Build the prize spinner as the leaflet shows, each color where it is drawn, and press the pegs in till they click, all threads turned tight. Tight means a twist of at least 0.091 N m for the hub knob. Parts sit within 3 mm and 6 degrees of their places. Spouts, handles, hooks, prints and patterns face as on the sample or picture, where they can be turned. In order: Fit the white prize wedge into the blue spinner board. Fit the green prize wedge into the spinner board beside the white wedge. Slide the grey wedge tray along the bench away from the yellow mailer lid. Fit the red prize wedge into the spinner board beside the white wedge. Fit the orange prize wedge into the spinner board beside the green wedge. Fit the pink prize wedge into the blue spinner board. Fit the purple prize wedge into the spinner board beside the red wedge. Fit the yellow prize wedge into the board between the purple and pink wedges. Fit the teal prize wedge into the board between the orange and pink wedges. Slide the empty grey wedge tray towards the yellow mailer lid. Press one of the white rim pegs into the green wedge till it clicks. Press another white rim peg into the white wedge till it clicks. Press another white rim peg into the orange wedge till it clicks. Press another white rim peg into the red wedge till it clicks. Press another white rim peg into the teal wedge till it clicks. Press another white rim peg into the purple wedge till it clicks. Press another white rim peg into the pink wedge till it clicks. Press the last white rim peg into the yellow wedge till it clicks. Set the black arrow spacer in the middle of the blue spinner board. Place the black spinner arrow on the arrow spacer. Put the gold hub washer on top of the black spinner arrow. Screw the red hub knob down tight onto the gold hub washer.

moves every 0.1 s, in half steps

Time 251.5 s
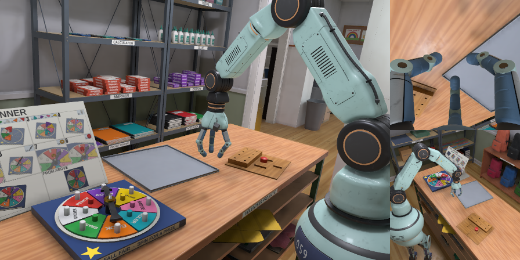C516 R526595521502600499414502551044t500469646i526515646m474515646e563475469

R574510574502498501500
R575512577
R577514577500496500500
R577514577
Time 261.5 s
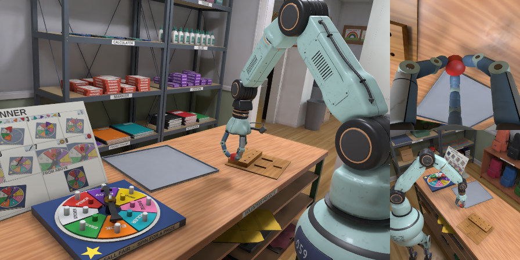C516 R547602538500600500433500426027t500479646i519511646m481511645e570479481

R435486437498462499500
R435488437498462499500
R435488437499464502500
R434488436499462502500
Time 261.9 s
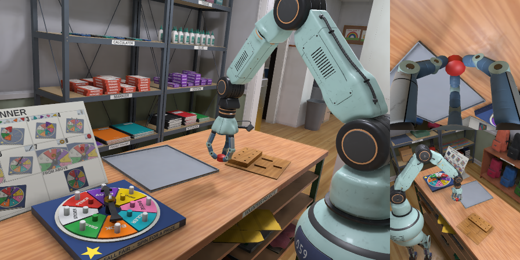C516 R532600524500600500457500410027t500479646i519511646m481511645e564476472

R435488437500462500500
R435490437500464500500
R434492436498464499500
R434492436498462501500
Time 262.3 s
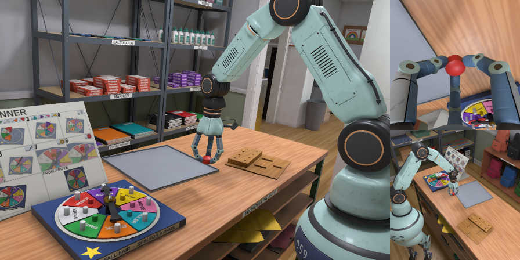C516 R518597510501600500483500401027t500479646i519511646m481511645e559474464

R434492434499462502500
R436492435499464502500
R434494434500462500500i487493494m512495495
R435496437500462500500
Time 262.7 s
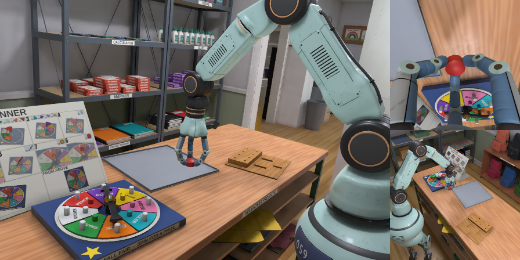C516 R504596496500600500512500401027t500479646i519511646m481511645e554475456

R434496436498462499500
R434496436498462501500
R435496437499464502500
R435498437499464502500
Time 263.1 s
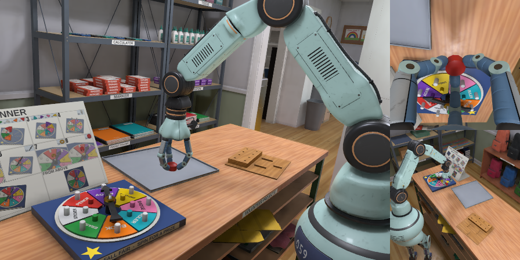C516 R490595482500600500539500408027t500479645i519511646m481511645e548477450

R432498434500462500500
R434500434500464500500
R434500434498462501500
R435500437498462501500
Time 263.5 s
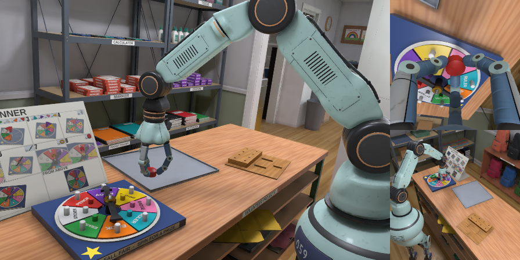C516 R475595468501600500564499423027t500479645i519511646m481511645e541481444

R435502437499462502500
R434502434499464502500
R435504437500464500500
R442508443500468500500
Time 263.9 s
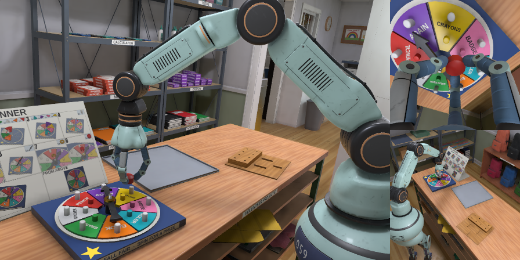C516 R461595454501600500582499443027t500479645i519511646m481511645e533489438

R452512452499474502500
R469514470499482502500
R486512485499490502500
R493508494
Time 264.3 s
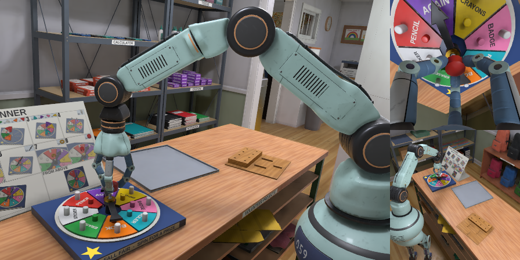C516 R454598447501600500590500456026t500479645i519511646m482511645e529494435

R498502499
hold
hold
hold
hold
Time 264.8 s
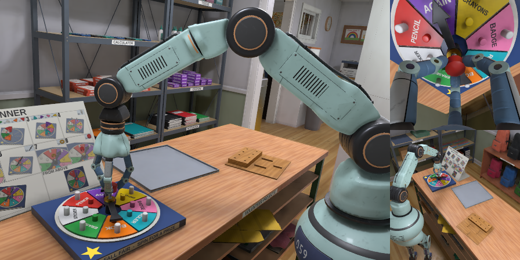C516 R453598447500600500590500456026t500479645i519511646m482511645e528494435

hold
R499504502
R498508501
R498510501
R499512502
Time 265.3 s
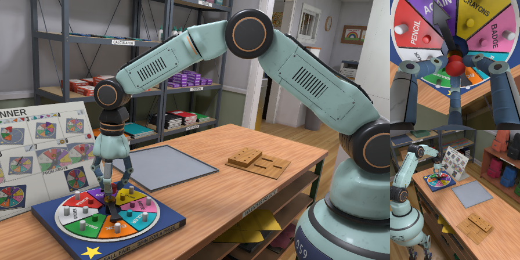C516 R453600447500600500590500456026t500479645i519511646m482511645e528495435

R499512502
R500512500
R500510500
R500508500
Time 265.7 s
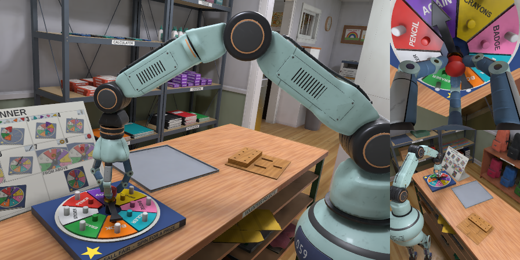C516 R453602447500600500590500456026t500479645i519511646m482511645e527496435

R500506500
hold
hold
hold
hold
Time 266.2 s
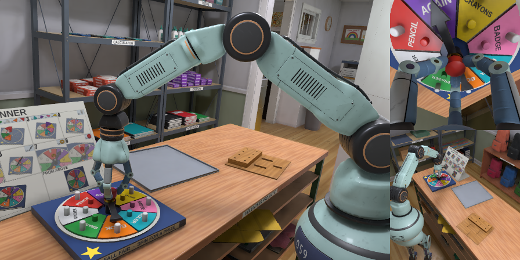C516 R453603447500600500590500456026t500479645i519511646m482511645e527497435

R500500500500542500500t500507497i487494493m510493495
R502500501500586500500
R502500501501602498500
R502500501501604498500t500507498i489494495m511495496
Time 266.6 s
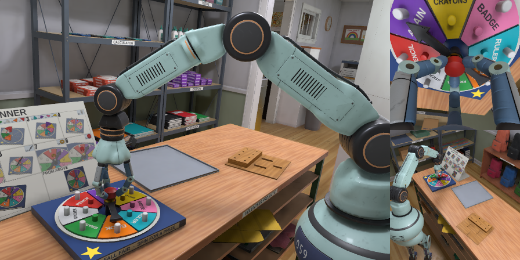C516 R453603447500600500549500413026t500479645i517511645m481510645e527497435

R502500501500604500500
R502500501500604500500i491494495m512496495
R502500501500604500500
R502500501500604500500
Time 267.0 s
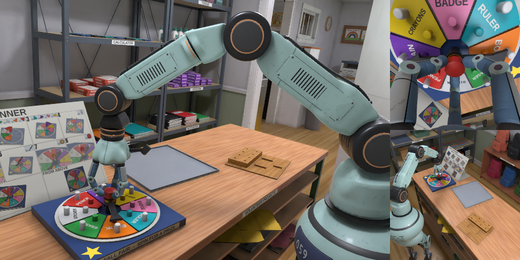C516 R453603447500600500474500403026t500479646i517512645m481511646e527496435

R502500499500604500500
R502500499498604499500
R502500499498604499500
R502502499500606500500
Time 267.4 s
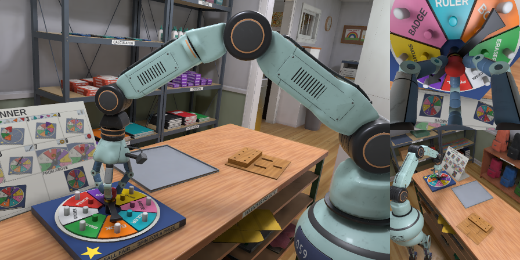C516 R453603447499600500414499449026t500479646i518512645m481511646e527496435

R503502497501602498500i491493495
R503500497499604498500
R501500496498606499500
R501500496500604500500
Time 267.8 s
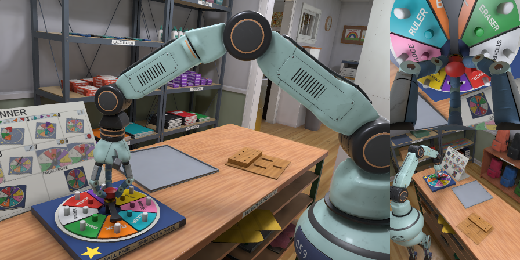C516 R453603447499600500403499525026t500480646i518512645m481512645e527496435

R501500496500602500500
R499502496500604500500
R499502498500604500500
R499500498498604499500
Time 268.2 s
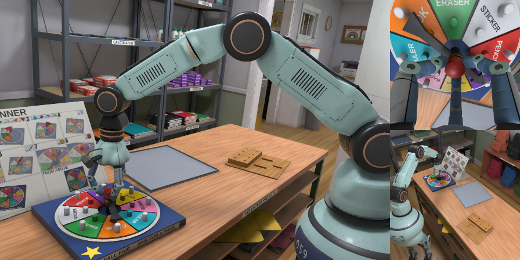C516 R453603447500600501448499585026t500479646i517511644m483513645e527496435

R499500498498604499500i491493496m509492496
R501500498500604500500
R501500498500604500500t500507497i492493497m507490496
R499500498500602500500
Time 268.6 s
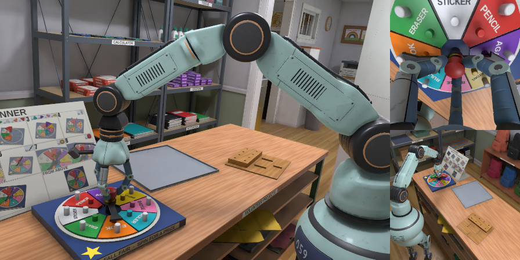C516 R453603447500600501523499597025t500479646i517511645m483513645e527497435

R499500498500604500500
R501500498500604500500
R501500498500604500500
R500500500500604500500m507490495
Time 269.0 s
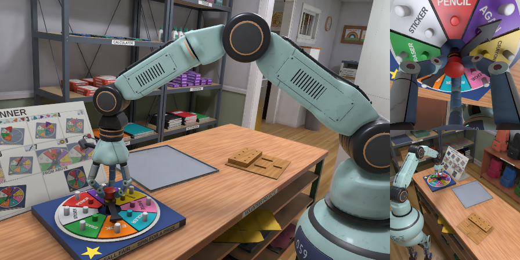C516 R453603447500600501584499554025t500479646i517511645m483512645e527497435

R500500500498604499500
R501500498498598499500
R498500499500562500500
Rt500509496i494494497m506490496
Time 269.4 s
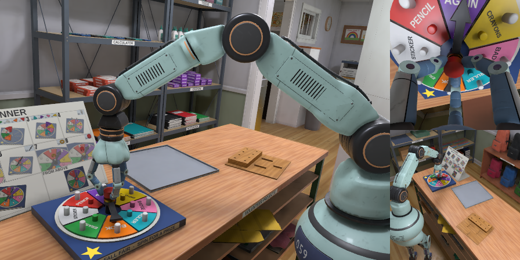C516 R453603447501600500600499500025t500478646i517510645m483512645e527497435

R499500498500504500500
R499500498500500500500
hold
Rt500507497i495496498m505493497
Rt500502499i498498499m502497499
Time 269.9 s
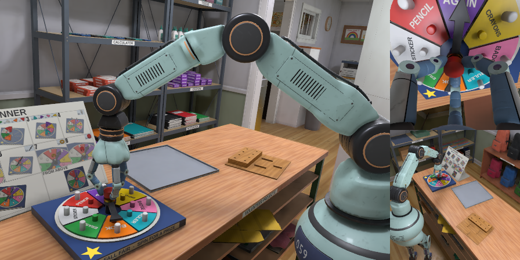C516 R453603447501600500600499499026t500478646i517510645m482511645e527497435

Rt500499500i501500500m499501500
Rt500497500i503502500m497501500
Rt500497500m497501500
Ri502501500
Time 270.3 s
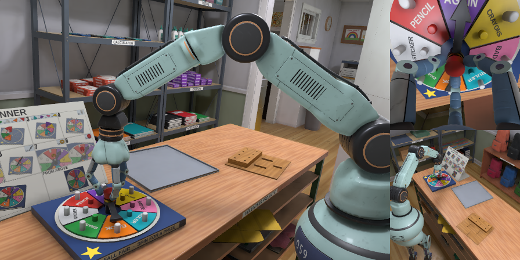C516 R453603447501600500600499499032t500475646i520512645m480513645e527497435

hold
hold
R500500500500492500500
R500500500500456500500
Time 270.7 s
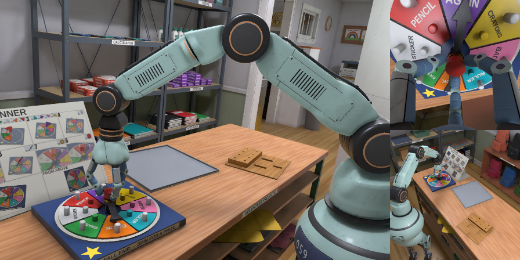C516 R453603447501600500600499506033t500474646i521513645m479513646e527497435

R500500500500416500500
R500500500500396500500
R500500500500394500500
R500500500499392502500
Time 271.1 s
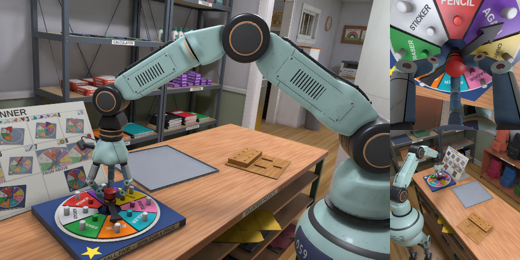C516 R453603447501600500568499573033t500474646i521513645m479513646e527497435

R500500500499394502500t500499500m499500500
R500498500500394500500i501500500
R500498500500394500500
R500500500500394500500i502501501m498501501
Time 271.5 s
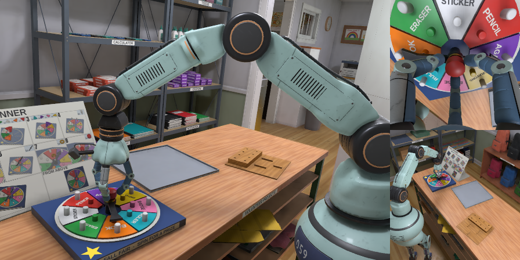C516 R453603447500600500496500600035t500473646i521513645m478513646e527497435

R500500500500392500500
R500500500500394500500i502501501
R500500500500394500500t500499500
R500500500500394500500m499500500
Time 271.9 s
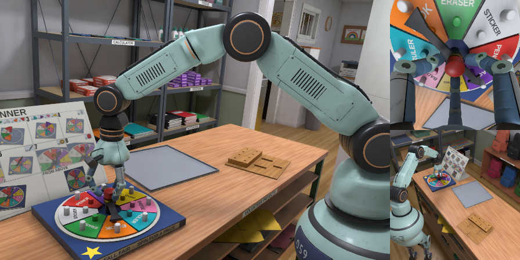C516 R453603447500600500426500567038t500473646i523513646m477514646e527497435

R500498500500392500500
R500498500500394500500
R500500500500392500500
R498500499500394500500
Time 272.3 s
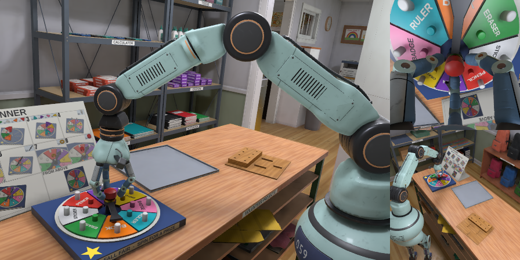C516 R453603447500600500400500494038t500472646i523513646m476514646e527497435

R498500499500396500500
R500500500500394500500
R500500500500394500500
R500500500500392500500
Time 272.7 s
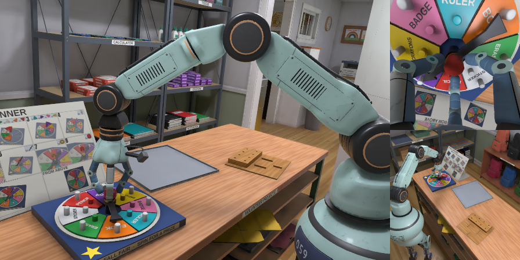C516 R453603447500600500434500424038t500472646i523514646m476514646e527497435

R500500500500392500500
R500498500500392500500
R500498500500394500500
R500500500500394500500
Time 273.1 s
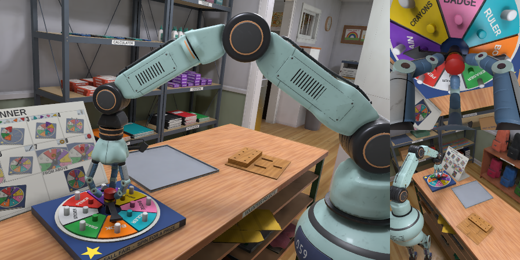C516 R453602447500600499509499400038t500472646i523513646m476514646e527497435

R500500500500394500500
R500500500499392502500
R500500500499392502500
R500500500500396500500
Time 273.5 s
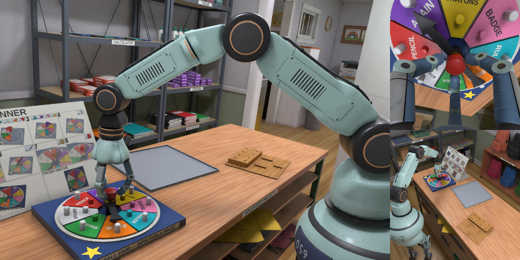C516 R453602447500600499577499436038t500472646i523513646m476514646e527497435

R500500500500400500500
R500500500500436500500
R500498500500478500500
hold
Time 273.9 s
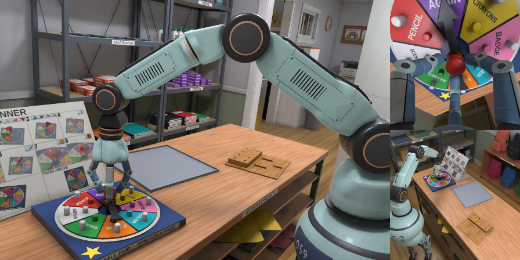C516 R453602447501600500595499470038t500472646i523514646m476514646e527497435

Rt500505500i496498500m504498500
hold
Ri496498500m504498500
Rt500500499i498499499m501499499
Rt500503499i494497498m504497498
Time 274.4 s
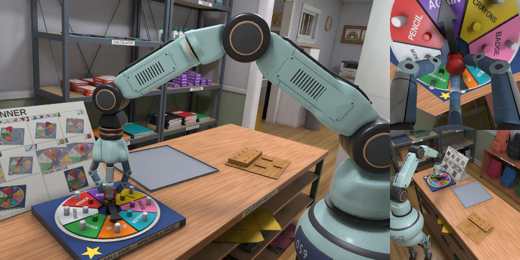C516 R453602447501600500595499470031t500476646i521512647m480512646e527497435

Rt500504498i494496497m505497497
R498500499500508500500t500502499i495497498m503498499
R498500499500544500500t500502499i494496497m504498498
R500500500500584500500t500503499i493496497m505497498
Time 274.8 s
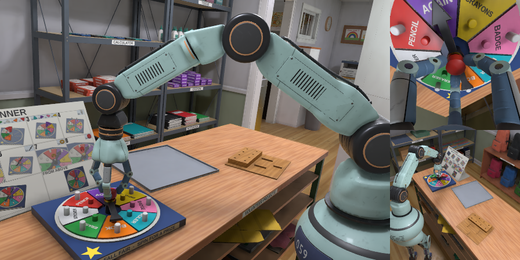C516 R453602447501600499586499449029t500478645i521511646m481511645e527497435

R500500500500602500500t500505498i491495496m506496497
R498500499500606500500t500506498i490495496m507496497
R500500500500606500500t500507497i489495495m508495496
R501500498500606500500i488494495
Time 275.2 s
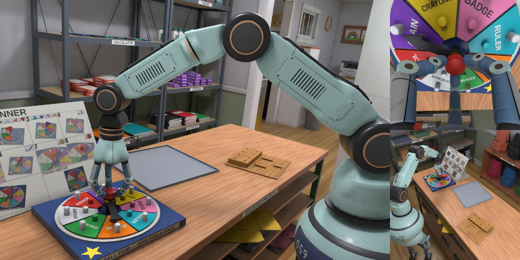C516 R453602447500600499524499403028t500478645i520511646m482510645e527497435

R501500498500606500500
R501500498500606500500
R499500498501608498500i489495495
R499500498501606498500
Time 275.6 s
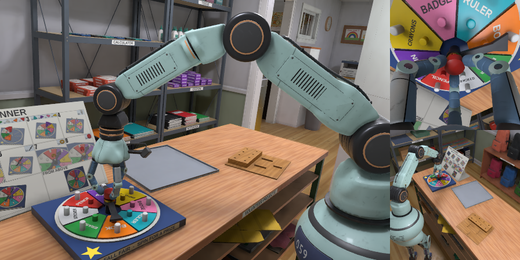C516 R453603447500600500448500415027t500477645i519511646m481509645e527497435

R500500500500606500500
R501500498499606502500
R501500498500606500500
R499500498498606499500t500508497i491495496m510498497
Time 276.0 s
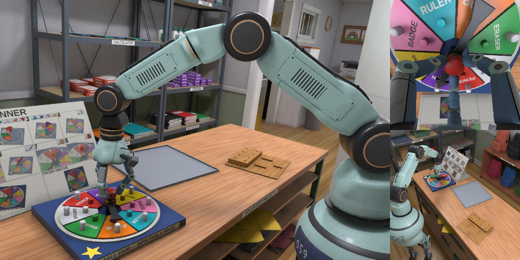C516 R453603447500600500403500477027t500477645i518511645m481509645e527497435

R499500498498606499500
R499500498500608500500
R499500498500606500500
R499500498500608500500
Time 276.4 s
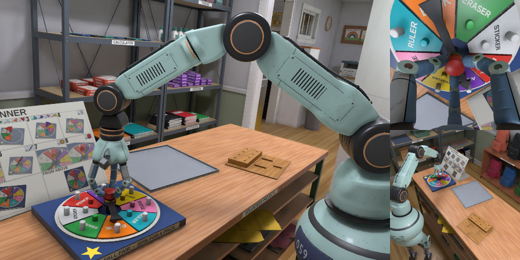C516 R453603447500600500416500554028t500478645i518511646m481510645e527497435

R499500498500606500500
R499500498500606500500
R499500498500606500500
R499500498500606500500m511496496
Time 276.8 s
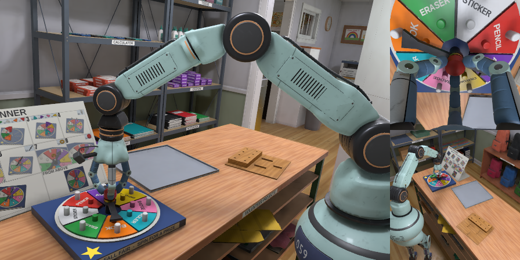C516 R453603447500600501480499598027t500478645i519512646m481511646e527497435

R496500499500606500500
R496500499499606502500
R498500499499606502500
R498500499500608500500
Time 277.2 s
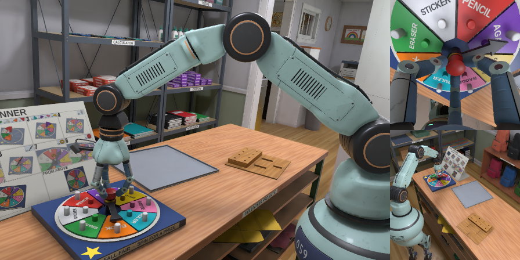C516 R453603447500600500556500583028t500479645i519512646m481511646e527497435

R498500499500606500500
R498500499500604500500
R498500499500608500500t500506498i490493495m510494495
R498500499500600500500
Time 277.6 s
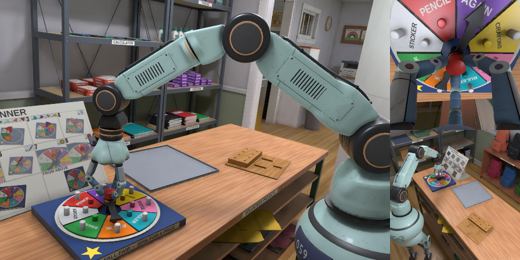C516 R453603447501600500598499518027t500479645i520512646m482511645e527497435

R498500499500562500500
R498500499500522500500
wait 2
Rt500504498i491495496m506496497
Rt500501499i497498499m502499499
Rt500499500i501500500m499501500
Rt500497500i502501500m498501500
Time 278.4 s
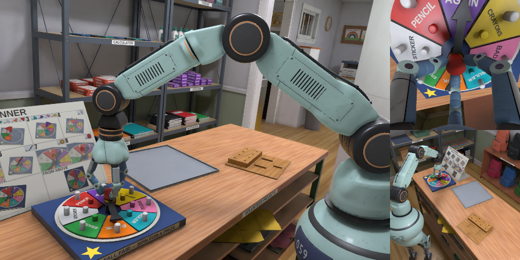C516 R453603447501600500600499500029t500478645i521512646m482512645e527497435

Ri502501500m498501500
hold
R500500500500492500500
R502500501500456500500
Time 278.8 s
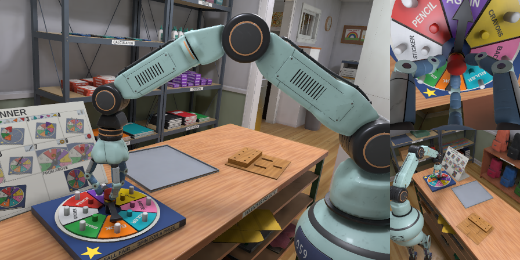C516 R452603446501600500600499502034t500476645i523513646m480513645e527497435

R502500501500416500500
R500500500500398500500t500498501m498500501
R500500500500394500500m497501501
R500500500500392500500t500498501
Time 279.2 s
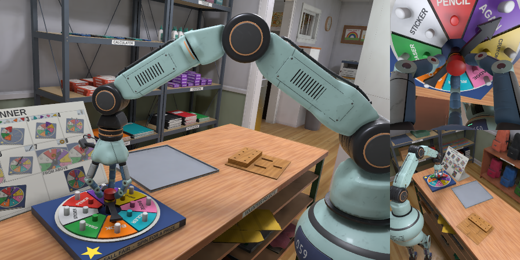C516 R453603446501600500575499566035t500474646i523513646m478513646e527497435

R500500500499394502500i501501500
R500500500499394502500t500499500
R499500502500392500500m499500500
R499500502500394500500
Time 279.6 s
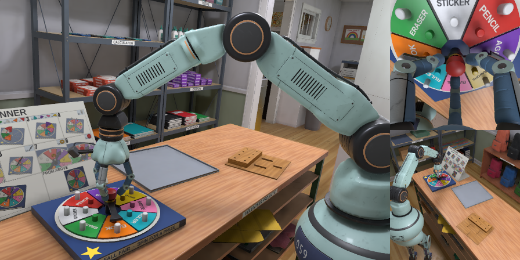C516 R453603447500600501506499600038t500473646i524514646m477514646e527497435

R500500500500392500500
R502500501500394500500
R502500501500392500500
R500500500500394500500
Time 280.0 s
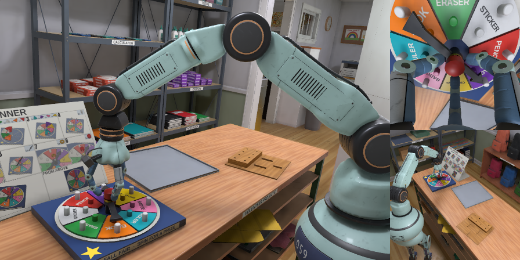C516 R453603447500600500432500573039t500473646i524514646m476514646e527497435

R500500500500394500500
R500500500500394500500
R500500500500394500500
R500500500500392500500
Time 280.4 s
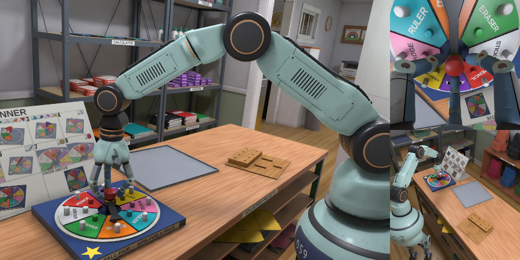C516 R453603447500600500400500503039t500473646i524514646m476514646e527497435

R500500500500394500500
R499500502500392500500
R499500502500394500500
R500500500500392500500
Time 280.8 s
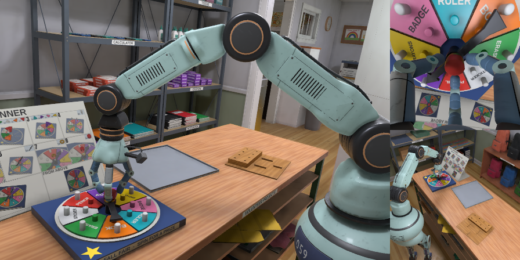C516 R453603447500600500428500430039t500473646i524514646m476514646e527497435

R501500498500396500500
R500500500500394500500
R500500500500394500500
R500500500499392502500
